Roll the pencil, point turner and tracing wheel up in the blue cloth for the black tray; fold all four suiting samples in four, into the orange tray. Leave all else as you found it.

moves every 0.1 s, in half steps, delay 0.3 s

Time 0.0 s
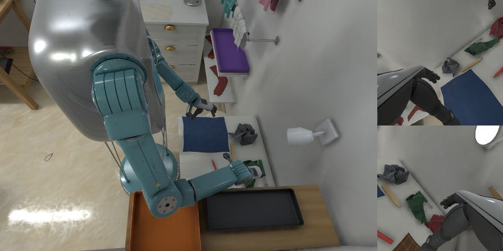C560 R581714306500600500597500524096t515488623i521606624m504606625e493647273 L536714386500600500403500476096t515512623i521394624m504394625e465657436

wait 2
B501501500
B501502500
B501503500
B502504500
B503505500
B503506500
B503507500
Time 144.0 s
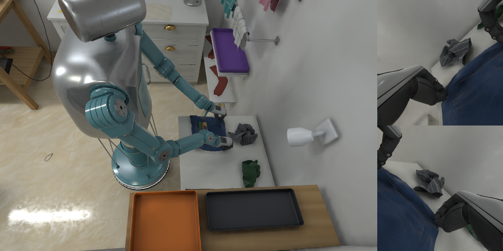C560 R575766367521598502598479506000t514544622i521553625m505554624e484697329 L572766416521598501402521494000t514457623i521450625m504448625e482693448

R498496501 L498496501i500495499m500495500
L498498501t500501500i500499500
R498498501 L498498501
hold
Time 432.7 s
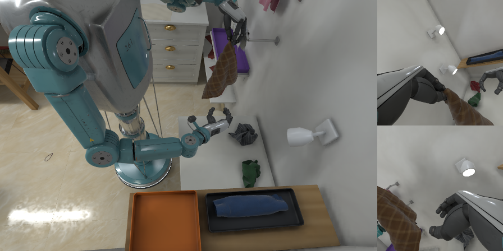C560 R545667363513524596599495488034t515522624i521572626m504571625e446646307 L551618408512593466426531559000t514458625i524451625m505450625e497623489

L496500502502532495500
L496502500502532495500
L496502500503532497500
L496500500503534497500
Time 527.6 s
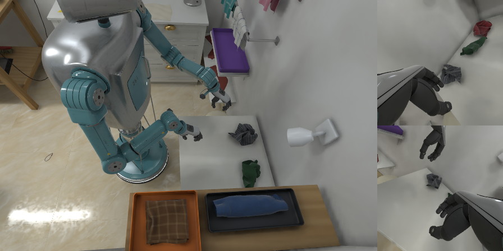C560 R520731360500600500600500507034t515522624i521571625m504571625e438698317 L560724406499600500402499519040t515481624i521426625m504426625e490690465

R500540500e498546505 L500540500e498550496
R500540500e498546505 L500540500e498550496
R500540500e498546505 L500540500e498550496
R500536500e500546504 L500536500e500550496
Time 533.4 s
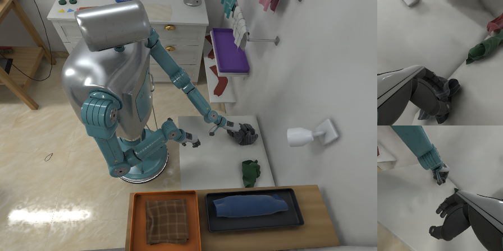C560 R520747360500600500600500507034t515522624i521571625m504571625e438720320 L597763385552585489417553518038t515480624i521427625m504427625e504700437

Lt500496500i500505500m500505500
Lt500496500i500505500m500505500
Lt500496500i500505500m500505500
Lt500496500i500506500m500505500
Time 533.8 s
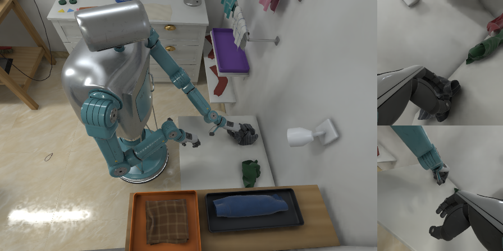C560 R520747360500600500600500507034t515522624i521571625m504571625e438720320 L597763385552585489417553518028t515476624i521433626m504433625e504700437

Lt500496500i500506500m500505500
Lt500496500i500506500m500505500
Lt500496500i500506500m500505500
Lt500495500i500506500m500506500
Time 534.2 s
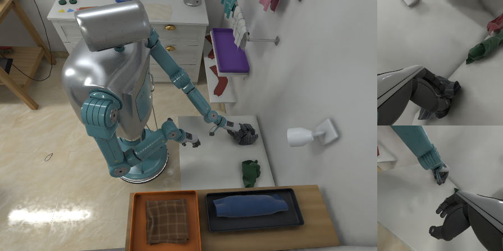C560 R520747360500600500600500507034t515522624i521571625m504571625e438720320 L597763385552585489417553518017t515472624i521439626m504439625e504700437

Lt500495500i500506500m500506500
Lt500495500i500507499m500506500
Lt500495500i500506498m500506500
Lt500495500m500505500
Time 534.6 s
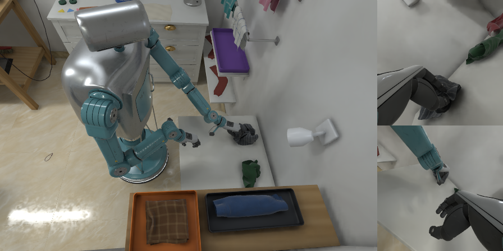C560 R520747360500600500600500507034t515522624i521571625m504571625e438720320 L597763385552585489417553518006t515467624i521446626m504445626e504700437

Lt500494500i500503499
Lt500493499
Lt500492499
Lt500494498i499503499m500502499
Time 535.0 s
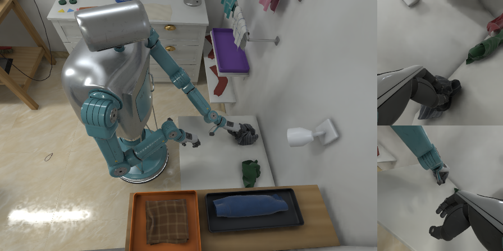C560 R520747360500600500600500507034t515522624i521571625m504571625e438720320 L597763385552585489417553518000t515463625i521450625m504452626e504700437

Lt501488496i499507497m501505497
Lt502482493i498512495m501507496
Lt502479492i498513495m501507496
hold
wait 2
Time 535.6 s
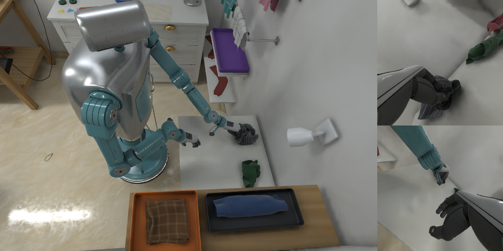C560 R520747360500600500600500507034t515522624i521571625m504571625e438720320 L597763385552585489417553518000t515461625i521449626m504453626e504700437

Le504494500
L500502500
hold
L497502499
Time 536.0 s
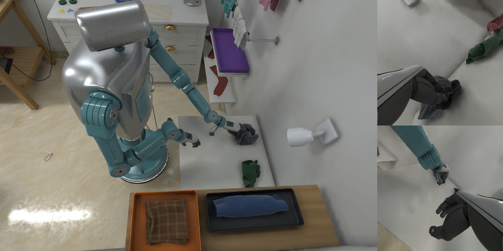C560 R520747360500600500600500507034t515522624i521571625m504571625e438720320 L596763385552585489417553518000t514461625i520450626m504453626e504699437

Le504498505
L498502501
hold
L499502498
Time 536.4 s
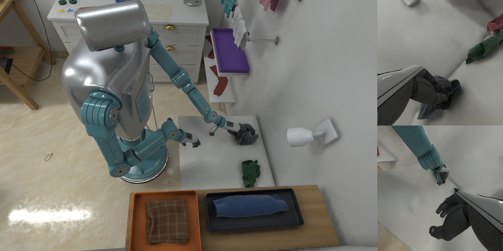C560 R520747360500600500600500507034t515522624i521571625m504571625e438720320 L596763385552585489417553518000t514461625i520450626m504453626e505699437

Le504494500
L500502500
L499502503
hold
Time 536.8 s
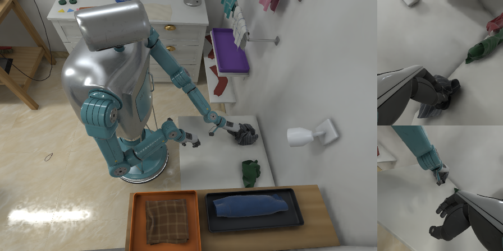C560 R520747360500600500600500507034t515522624i521571625m504571625e438720320 L596763385552585489417553518000t514461625i520450626m504453626e505698437

L498502501
Le506494499
hold
L501500502
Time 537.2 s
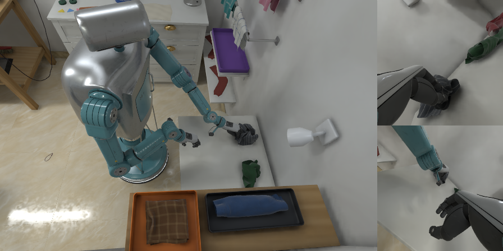C560 R520747360500600500600500507034t515522624i521571625m504571625e438720320 L596764385552585489417553518000t514461625i520450626m504453626e506698437

hold
hold
L496490502501500502500
L493476503500500504500e514504551
L491470504501500506500
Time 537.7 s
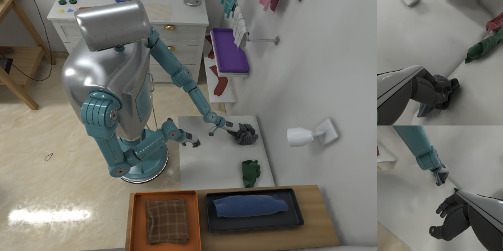C560 R520747360500600500600500507034t515522624i521571625m504571625e438720320 L596764385552585489417553518000t514461625i520450626m504453626e506697438

L489470505502500505500
L489470505502500505500
L491472504501500506500
L495482502
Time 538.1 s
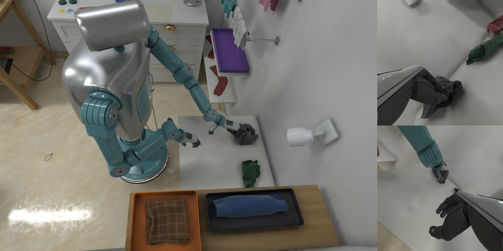C560 R520747360500600500600500507034t515522624i521571625m504571625e438720320 L594759386549587490415550519000t514461625i520450626m504453626e509698447

hold
hold
hold
R508494499509500500500t500501500i500499500m500498500 L493478505502500504500
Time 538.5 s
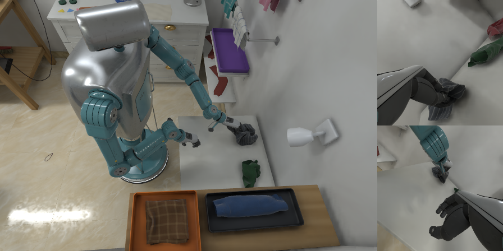C560 R520747360500600500600500507034t515522624i521571625m504571625e438720320 L592755386546588490414547519000t514461625i520450626m504453626e510698452

R517486499519502498500t500502500m500499500 L490454511501500506500
R522484499523502498500t501507499i500496499m500498499 L487442515501500508500
R522484499523502498500t500499500i500501500m500500501 L486444513501498508500e518478540
R521486497523502498500t500505500i500497500m500498500 L486442513502498505500
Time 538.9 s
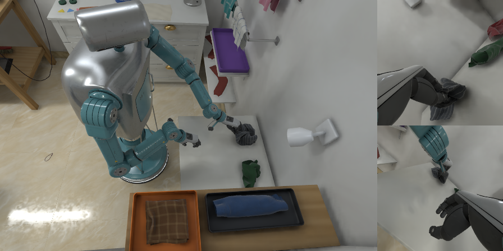C560 R522746360500600507600499506032t515523624i521570625m504570625e438720319 L591750388544589491413545519000t514461625i520450626m504453626e511697456

R521486497523502498500t500498501i500500501m500500501 L485444511502500505500
R521486497523502498500t500504500i500498500m500499500 L486444513501500508500
R522484499523502498500t500498500i500501500m500501500 L486442513501498508500
R522486499523502498500t500498500 L481440517501496506500
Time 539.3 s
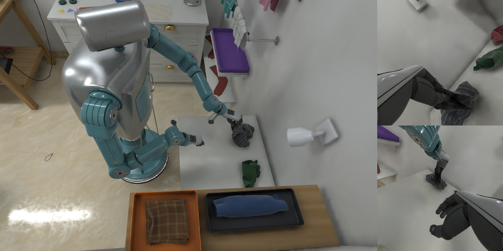C560 R527743361501597524600498504027t515527624i521568625m504569625e439719318 L588738390540591492411541519000t514461625i520450626m504453626e514693464

R524488500523502498500 L477440521501496506500e511476530
R526488499525502498500 L474440525502496505500e511474530
R526488499525502498500 L474438525502496505500e509476526
R524488500525502498500 L473440523500494504500e508480523
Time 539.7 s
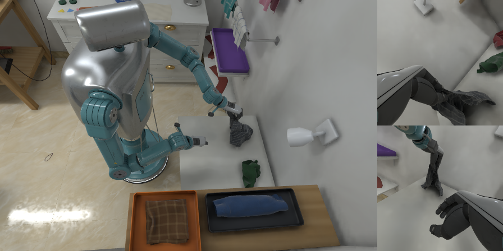C560 R531740361503592540600496503030t515525624i521569625m504570625e441719317 L583726394536593493408536517000t514461625i520450626m504453626e516689470

R524488500523502498500 L475438522500494504500
R524488500524502500500 L474438525502494505500
R526488499526502499500 L474438525502496505500
R526488499525502498500 L474440525501496506500
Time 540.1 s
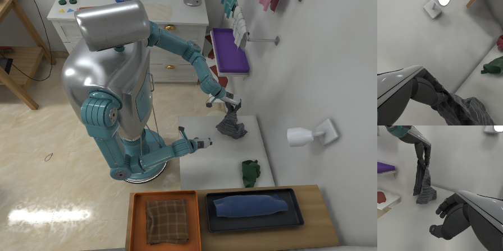C560 R537737362504583556600495501030t515524624i521569625m504570625e443719316 L578713399533594495407533514000t514461625i520450626m504453626e518684475

R524490500523502498500 L475442522500496504500
R521492502522502499500 L474452520502494504500
R516494502519502498500 L474464516502494504500e507480506
R513496501519502498500 L473470514501494502500
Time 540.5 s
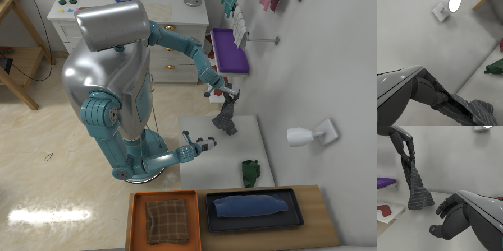C560 R542734362505571570600494498030t515524624i521569625m504570625e446718317 L572700404530595496405530511000t514461625i520450626m504453626e519680479

R513496501519502498500 L473472514501496502500
R513496501519500498500 L473474514501496502500
R513496501519502498500 L474472516501494502500
R513496501518502501500 L474472516499494503500
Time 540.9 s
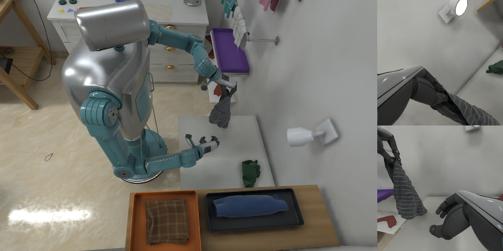C560 R545732363507561579600494496030t515524624i521569625m504570625e447718318 L566693408528596498404528508000t514461625i520450626m504453626e520677480

R514496502517502499500 L473472514499496503500
R514494502519502498500 L473472514501496502500
R513496501517502499500 L475474513502496504500
R509496500511500500500 L486482508501496502500
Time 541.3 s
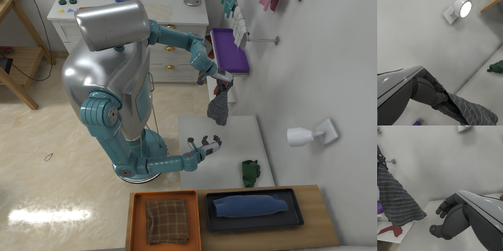C560 R549731364508548587600494494030t515524624i521569625m504570625e449718319 L560686411527596499404527504000t514461625i520450626m504453626e521675481

L495494502
hold
hold
hold
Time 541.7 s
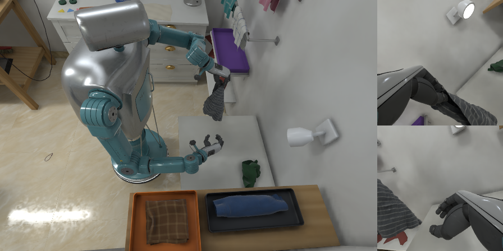C560 R550730364509542590600494493030t515524624i521569625m504570625e451719321 L557683413526597500403526502000t514460625i520450626m504453626e522673480

hold
hold
hold
hold
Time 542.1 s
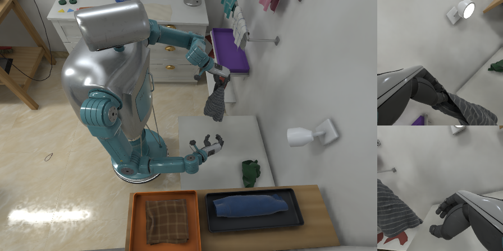C560 R550730364509542590600494493030t515524624i521569625m504570625e450719321 L557683413526597500403526502000t514460625i520450626m504453626e522673480

hold
hold
hold
hold
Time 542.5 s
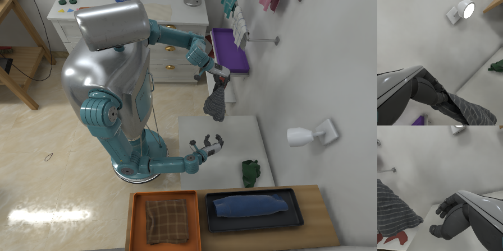C560 R550730364509542590600494493030t515524624i521569625m504570625e450719321 L557683413526597500403526502000t514460625i520450626m504453626e522673480

hold
hold
hold
hold
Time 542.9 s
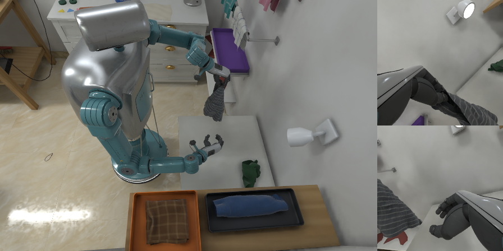C560 R550730364509542590600494493030t515524624i521569625m504570625e450719321 L557683413526597500403526502000t514460625i520450626m504453626e522673480

hold
hold
hold
hold
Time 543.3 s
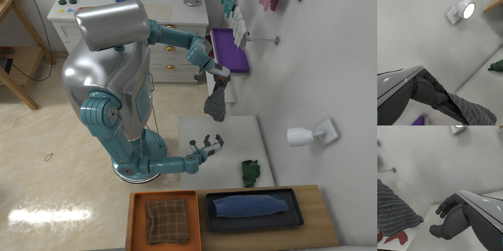C560 R550730364509542590600494493030t515524624i521569625m504570625e450719321 L557683413526597500403526502000t514460625i520450626m504453626e522673480

hold
hold
hold
hold
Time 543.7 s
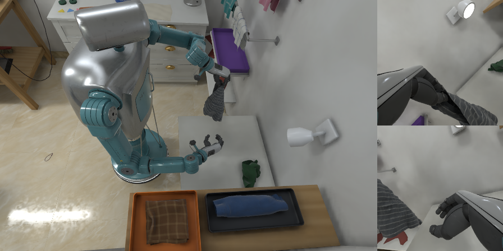C560 R550730364509542590600494493030t515524624i521569625m504570625e450719321 L557683413526597500403526502000t514460625i520450626m504453626e522673480

hold
hold
hold
hold
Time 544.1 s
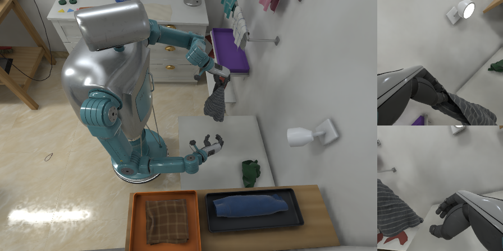C560 R550730364509542590600494493030t515524624i521569625m504570625e450719321 L557683413526597500403526502000t514460625i520450626m504453626e522673480

hold
hold
hold
hold
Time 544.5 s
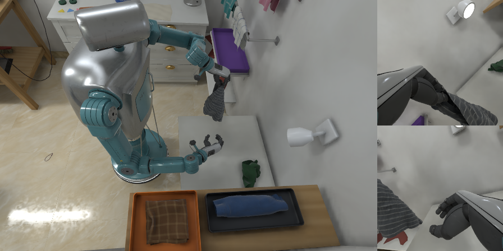C560 R550730364509542590600494493030t515524624i521569625m504570625e450719321 L557683413526597500403526502000t514460625i520450626m504453626e522673480

hold
hold
hold
hold
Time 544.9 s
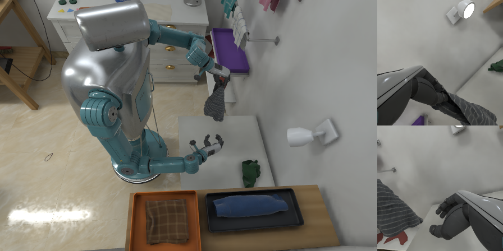C560 R550730364509542590600494493030t515524624i521569625m504570625e450719321 L557683413526597500403526502000t514460625i520450626m504453626e522673480

hold
hold
hold
hold
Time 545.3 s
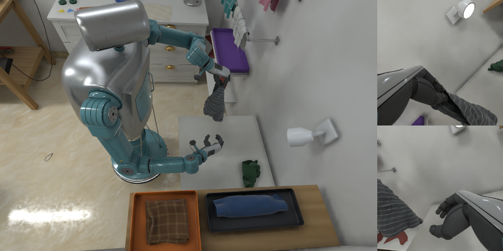C560 R550730364509542590600494493030t515524624i521569625m504570625e450719321 L557683413526597500403526502000t514460625i520450626m504453626e522673480

hold
hold
R503500501 L497500499500514500500
R503500503503498501500 L496500500500528500500
R505498502 L496500502500534500500
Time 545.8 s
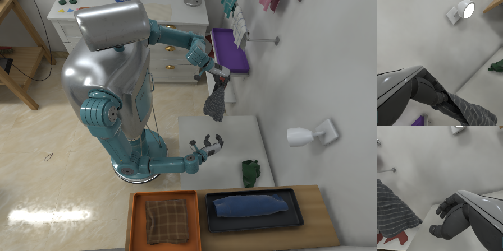C560 R550730364509542590600494493030t515524624i521569625m504570625e450719321 L557683413526597500403526502000t514460625i520450626m504453626e522673480

R505498502501496502500 L496500500501536502500
R505498502501496502500 L495500498501534502500e484492544
R507498501 L495498498500534500500
R505498502503498501500 L496498500500534500500
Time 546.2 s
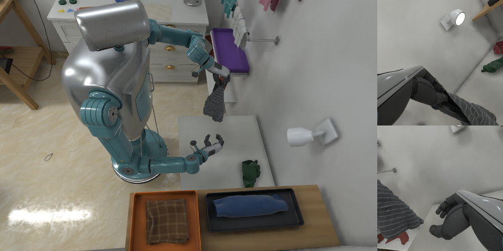C560 R551730364507541591600494494030t515524624i521569625m504570625e452718321 L556683412525597495406526521000t514461625i520450626m504453626e519674488

R506498504503496501500 L496500500500536500500
R506498504 L496500500498536501500
R505498502501498502500 L495502498499534503500
R505498502501498502500 L497500497501534502500
